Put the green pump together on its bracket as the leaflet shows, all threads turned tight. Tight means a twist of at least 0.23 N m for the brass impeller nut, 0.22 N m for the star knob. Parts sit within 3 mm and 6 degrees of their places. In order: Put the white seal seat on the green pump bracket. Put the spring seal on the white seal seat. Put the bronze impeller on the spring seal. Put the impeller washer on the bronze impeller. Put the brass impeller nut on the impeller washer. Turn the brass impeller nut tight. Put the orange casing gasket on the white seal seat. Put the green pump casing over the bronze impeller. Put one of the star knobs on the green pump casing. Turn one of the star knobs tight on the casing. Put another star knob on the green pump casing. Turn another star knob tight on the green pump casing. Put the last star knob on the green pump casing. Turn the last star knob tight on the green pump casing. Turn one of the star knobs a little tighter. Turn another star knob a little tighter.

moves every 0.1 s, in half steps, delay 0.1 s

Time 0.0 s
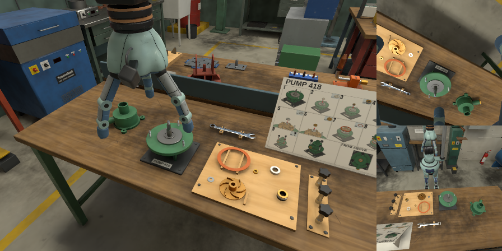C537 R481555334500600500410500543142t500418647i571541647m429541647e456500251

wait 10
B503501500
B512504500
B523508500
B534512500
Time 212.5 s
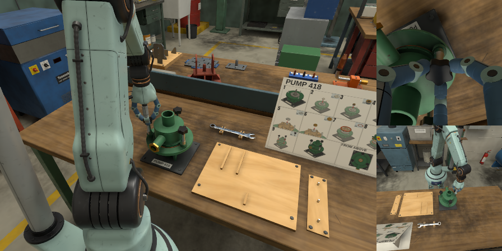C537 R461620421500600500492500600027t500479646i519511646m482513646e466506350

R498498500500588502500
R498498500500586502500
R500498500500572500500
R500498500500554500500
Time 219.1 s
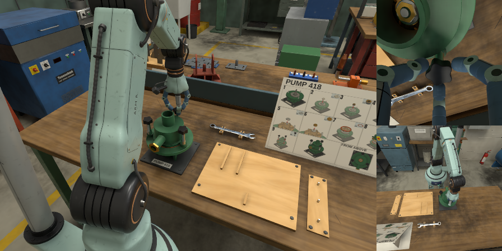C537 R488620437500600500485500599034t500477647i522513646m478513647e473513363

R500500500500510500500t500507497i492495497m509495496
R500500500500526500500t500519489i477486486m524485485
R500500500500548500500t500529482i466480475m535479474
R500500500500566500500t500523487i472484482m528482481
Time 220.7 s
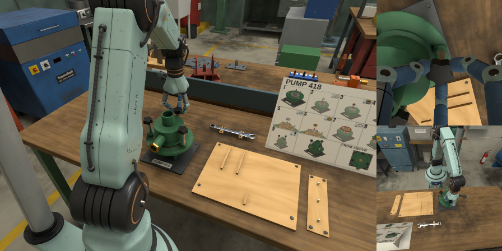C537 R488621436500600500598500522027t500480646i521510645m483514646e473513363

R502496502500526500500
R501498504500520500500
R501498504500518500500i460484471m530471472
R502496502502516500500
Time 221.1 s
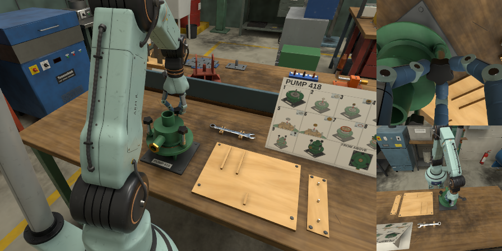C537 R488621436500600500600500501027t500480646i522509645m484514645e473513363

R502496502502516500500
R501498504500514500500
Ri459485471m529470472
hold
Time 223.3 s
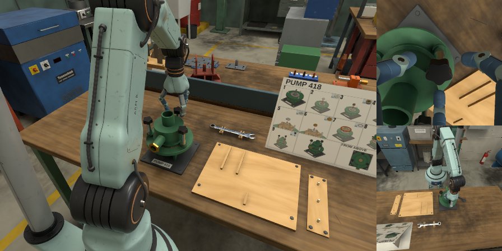C537 R488620437499600500599500489065t500459647i535520647m465521646e474513363

R499434496
R497426493
R496426485
R494432473
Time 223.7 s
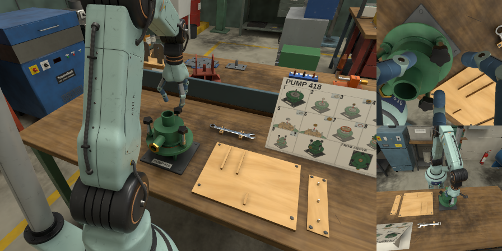C537 R488607436500600500599500489065t500459647i535520647m465520646e472510357

R491438458
R488442447
R488456449
R490466460
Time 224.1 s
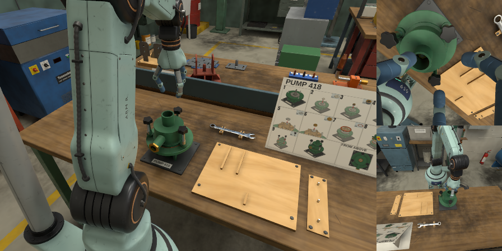C537 R486593427500600500599500489065t500459647i535520647m465520646e470505345

R495482479
hold
hold
R500500500
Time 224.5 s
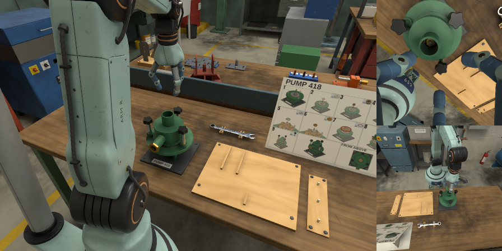C537 R485588422500600500599500489065t500459647i535520647m465520646e468503339

hold
hold
hold
hold
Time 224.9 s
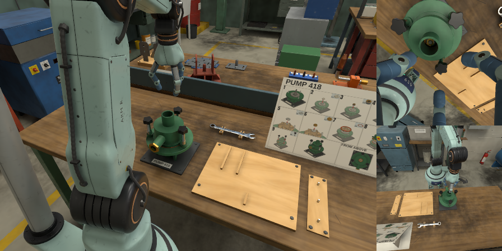C537 R485588422500600500599500489065t500459647i535520647m465520646e468503339

hold
hold
hold
hold
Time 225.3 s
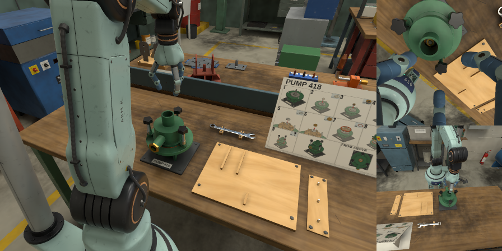C537 R485588422499600500599500489065t500459647i535520647m465520646e468503339

hold
hold
hold
hold
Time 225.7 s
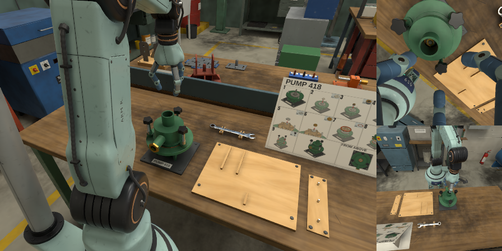C537 R485588422499600500599500489065t500459647i535520647m465520646e468503339

done
